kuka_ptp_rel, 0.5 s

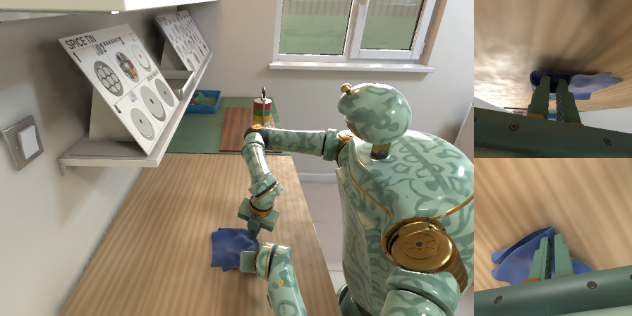R joints 108 17 -94 117 -142 127 165, 445 -70 24, 11 -25 -96, -92 34 -20, 7. L joints 75 51 -68 134 89 -67 10, 443 56 31, 17 -67 -72, 99 11 13, 11. Torso joints 153. Base. Camera 480 656 676, 3 -88 -47, -100 -4 2

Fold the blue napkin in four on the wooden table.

R: PTP_REL {A1 2.05, A2 -0.04, A3 1.41, A4 0.26, A5 1.75, A6 1.53, A7 -0.87}
R: GRIP(14.7)
L: PTP_REL {A1 5.19, A2 4.60, A3 0.42, A4 0.59, A5 9.05, A6 -5.07, A7 3.92}
